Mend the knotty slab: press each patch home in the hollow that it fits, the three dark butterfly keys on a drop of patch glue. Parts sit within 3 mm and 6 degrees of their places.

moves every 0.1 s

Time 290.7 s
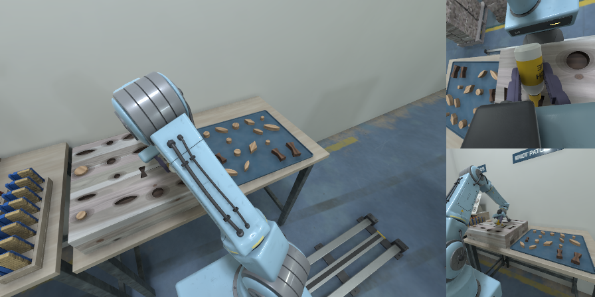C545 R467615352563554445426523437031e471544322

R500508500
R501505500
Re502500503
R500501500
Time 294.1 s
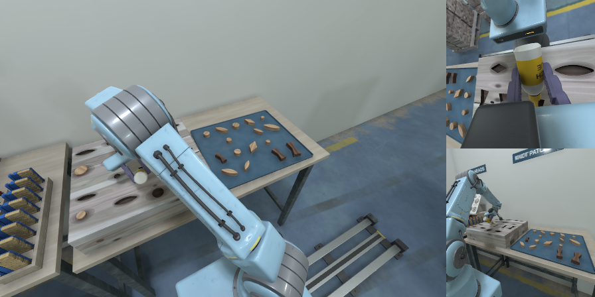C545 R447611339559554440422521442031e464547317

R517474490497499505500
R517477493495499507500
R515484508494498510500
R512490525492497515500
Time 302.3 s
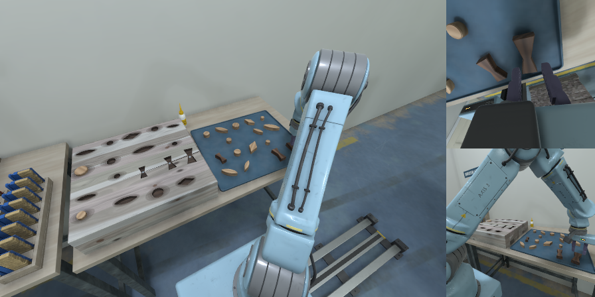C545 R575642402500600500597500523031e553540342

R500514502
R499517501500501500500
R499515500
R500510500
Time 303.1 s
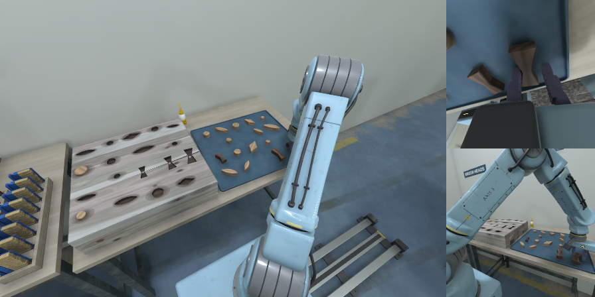C545 R575650403500600500598500522031e555544346

hold
R500500500500500500468
hold
hold
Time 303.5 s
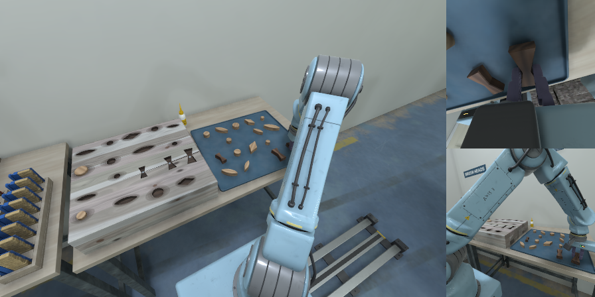C545 R575650403500600500598500522018e555544346

hold
hold
hold
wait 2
R500494500
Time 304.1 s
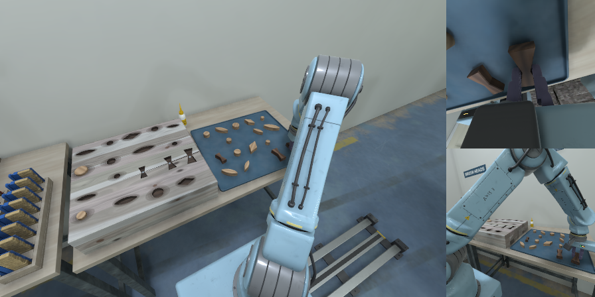C545 R575650403500600500598500522017e555544346

R500487500
R497478499
R492472498
R479471494
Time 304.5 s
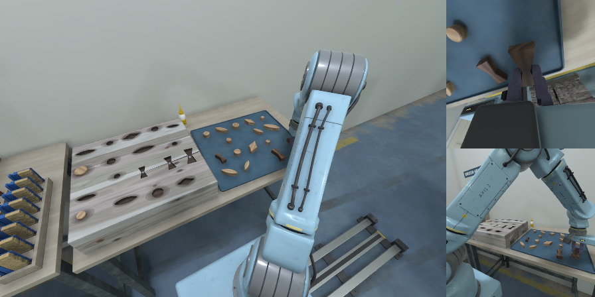C545 R574641403500600500598500522017e553540342

R465476491500499500500
R455481489
R453486487499499500500
R451487486499498500500
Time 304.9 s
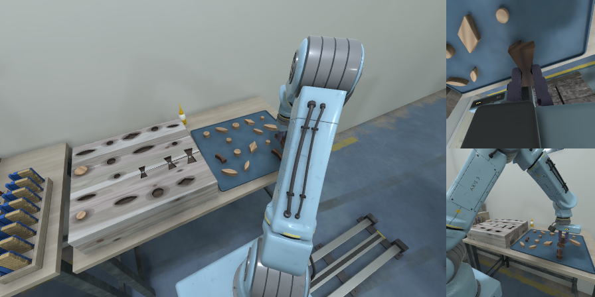C545 R559633399500600501597500523017e542532335

R450488487
R450488487500498500500
R450488487500497501500
R450487487
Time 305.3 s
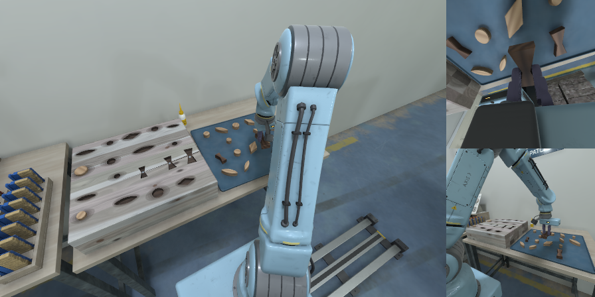C545 R535627392500600500596500527017e533526327

R451487487499498500500
R451487487499498500500
R451488487500498500500
R450489487500498500500
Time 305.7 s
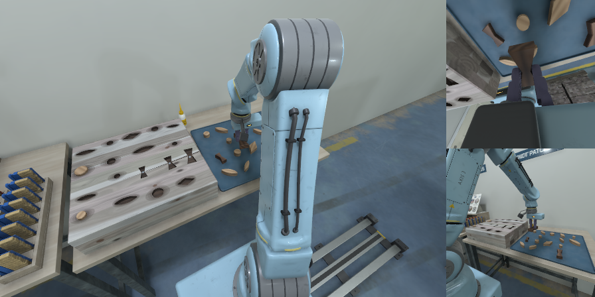C545 R513621386500600500596500529017e524523321

R450490487500498501500
R450493487500498501500
R449496486500498500500e487500498
R449500486500498500500
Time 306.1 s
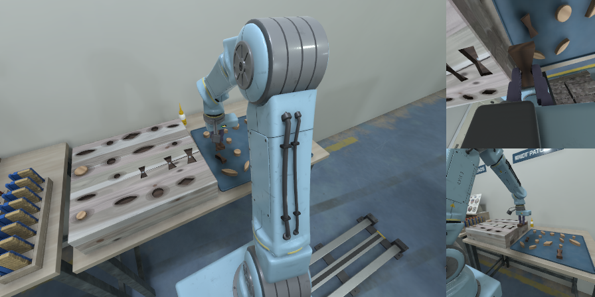C545 R494618381500600500595500532017e518522318

R451502487
R456503489
R465503491
R477503494
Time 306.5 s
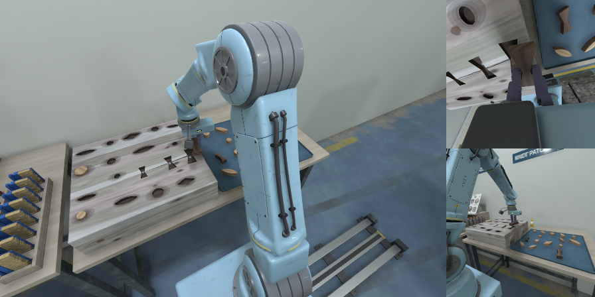C545 R473619375500600500594500533017e511524319

R486501496
R494500498
hold
hold
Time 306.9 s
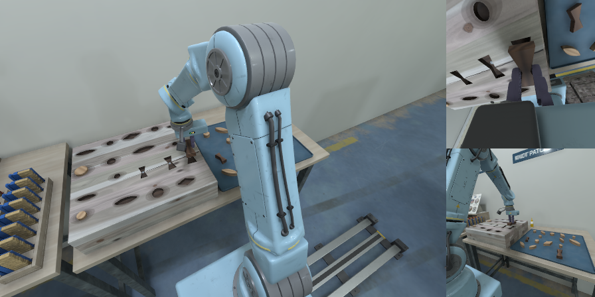C545 R469620374500600500594500533017e510524319

R500500500500499500500
hold
hold
R501507499
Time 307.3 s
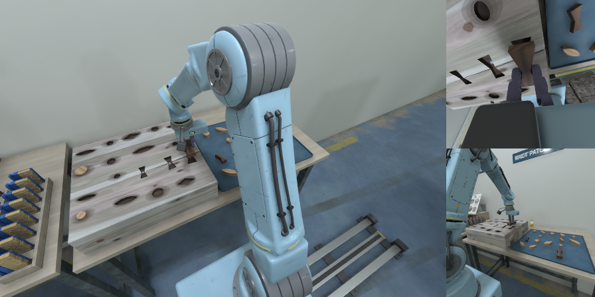C545 R469620374500600500594500534017e510524319

R500514497
R500514497
R500510498
R500508500
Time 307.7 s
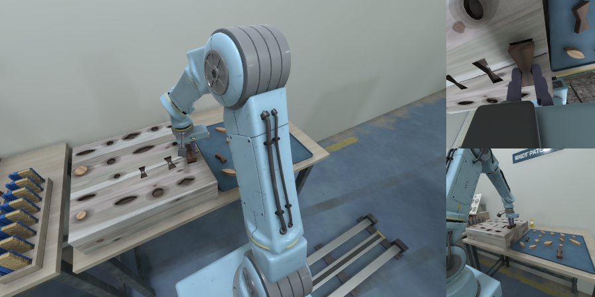C545 R469625373500600500594500534017e509525321

R500509500
R500511500
R500511500
R500507500
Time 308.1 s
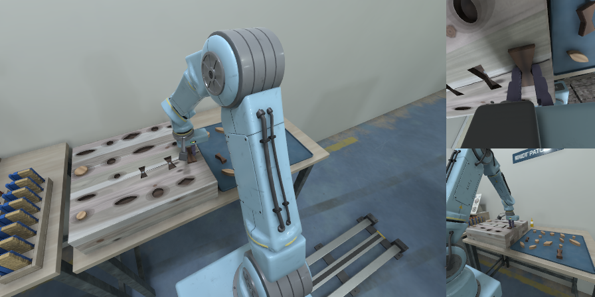C545 R469629373500600500594500534017e507527323

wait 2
R500502500
R500501500500500501513
hold
R500501500500500500500
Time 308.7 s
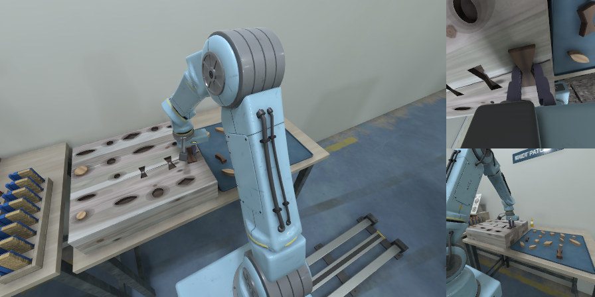C545 R469629373500600500594500534020e508527323

hold
hold
R499499500
R498498499
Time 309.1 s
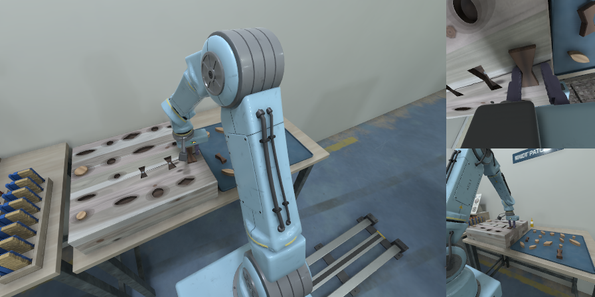C545 R469629373500600500594500534031e507527323

R498499499
hold
hold
hold
R500494500
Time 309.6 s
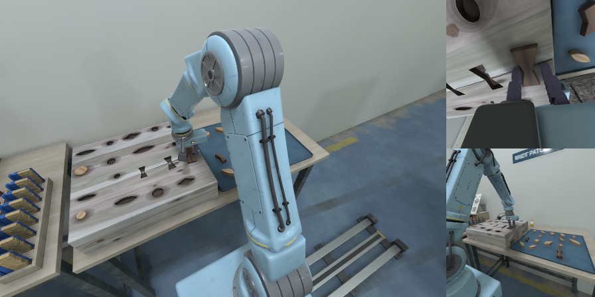C545 R468629373500600500594500534031e507527323

R501488500
R510484502
R520484505
R534488508500499500500
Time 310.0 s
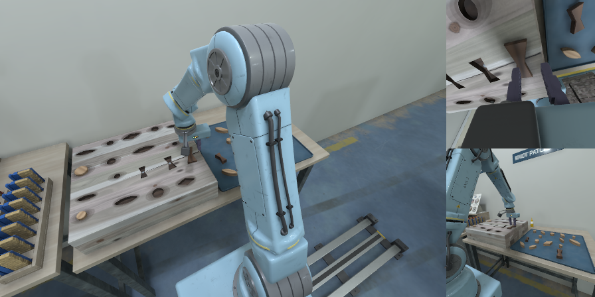C545 R473623374500600501594500534031e511524320

R545494510500498500500
R550500512500497500500
R552504513500497500500
R552509512500497500500
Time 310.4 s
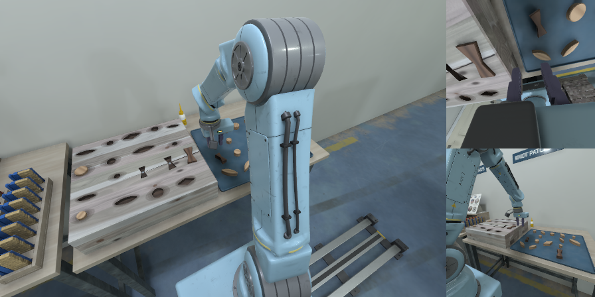C545 R493622379499600500593500537031e519523319

R550512512500497499500
R549514511500497499500
R551515512500496499500
R551515512500496500500
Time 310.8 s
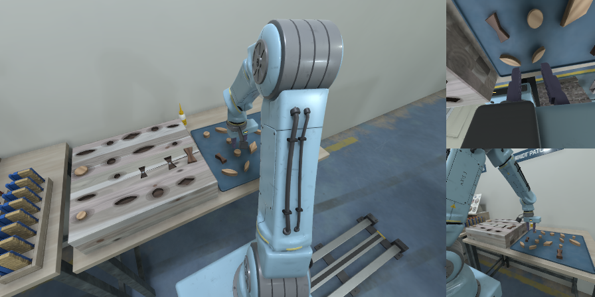C545 R512627383500600500591500541031e527524323

R549516512500497500500
R550517511500497500500
R549516511500497499500
R549515511500497499500
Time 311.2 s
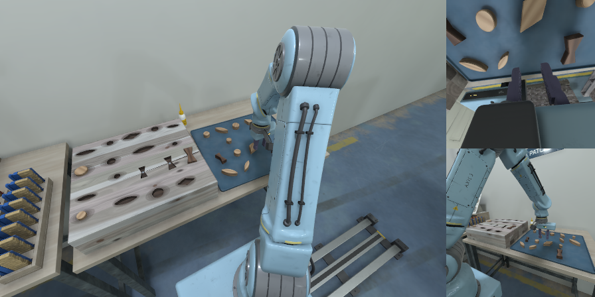C545 R536635389500600500588500547031e536528330

R547515511
R541513509500499500500
R533510508
R523507505
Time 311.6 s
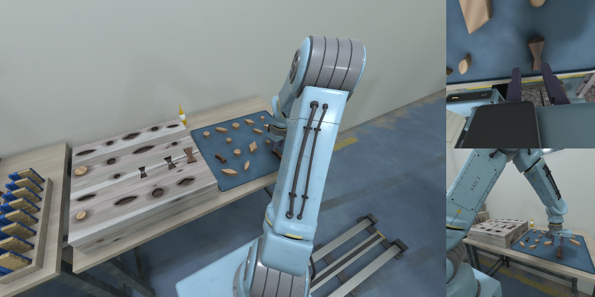C545 R554640393500600499587501549031e545533336

R514505503
R506502501
hold
hold
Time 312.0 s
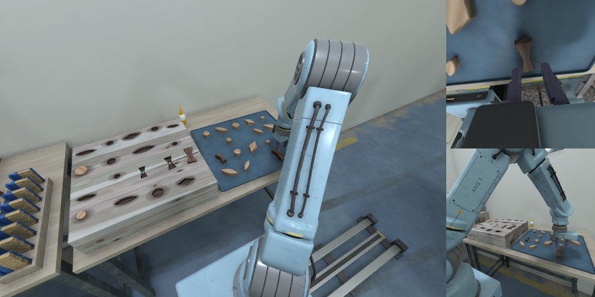C545 R558642394500600500587500549031e547534337

R500507500
R500514500
R499517500
R499515500
